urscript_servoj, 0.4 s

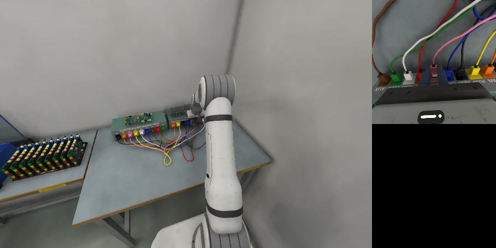R joints 14 38 90 5 38 -16, 687 -145 49, 24 0 -97, 3 100 0, 17. Torso joints 402. Base. Camera 5 125 644, 74 -23 -64, -30 -96 0
servoj([0.2467, 0.6646, 1.5718, 0.0934, 0.6682, -0.2863])
rq_move(216)
set_torso([0.402])
set_base([0.000, 0.000, 0.0000])

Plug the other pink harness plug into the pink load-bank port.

servoj([0.2443, 0.6814, 1.5372, 0.0905, 0.6856, -0.2812])
rq_move(255)
